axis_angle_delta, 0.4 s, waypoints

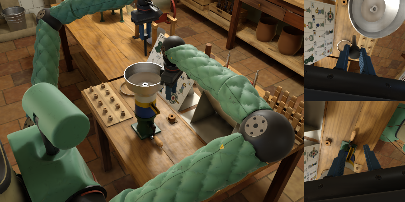R 557 62 373, 0 1 -100, -87 -49 -1, 40. L 616 346 485, 0 1 -100, -100 6 0, 22. Base. Camera -12 -659 1112, 42 64 -65, 84 -55 0

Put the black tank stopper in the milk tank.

right position: 0.1 -7.5 -4.1; rotation: -0.83 0.55 -0.07 0.3
left position: -5.1 -7.7 -3.3; rotation: -0.74 0.64 -0.20 0.3; gripper: 0.0
base: 0.0 0.0 0.0
